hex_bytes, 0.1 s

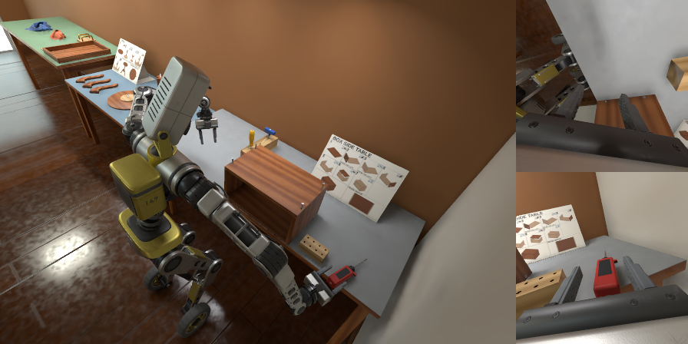R 406 980 515, 85 -1 53, 53 0 -85, 71. L -187 858 1188, 13 94 -32, 93 0 36, 60. Base. Camera 1780, 6 66 75, 100 -9 0

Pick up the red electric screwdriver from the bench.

8008008008008008005B4800800800800800800739800800800
